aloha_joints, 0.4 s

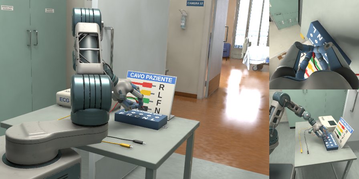R joints 26 -76 34 109 51 15 -65, 666 73 900, 69 -36 -63, 14 92 -37, 8, tips 0 -11 153, 7 0 152, 0 16 155, -18 0 157. Torso joints 538. Camera -436 -691 1270, 79 57 -22, 59 -81 5
[0.453, -1.324, 0.590, 1.895, 0.898, 0.257, -1.138, 0.05, 0.000, -0.011, 0.153, 0.007, 0.000, 0.152, 0.000, 0.016, 0.155, -0.018, 0.000, 0.157, 0.538]

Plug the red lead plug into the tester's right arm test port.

[0.595, -1.338, 0.491, 1.884, 0.592, 0.207, -0.833, 0.00, 0.000, 0.003, 0.145, -0.014, 0.000, 0.137, 0.000, -0.013, 0.136, 0.014, 0.000, 0.135, 0.538]
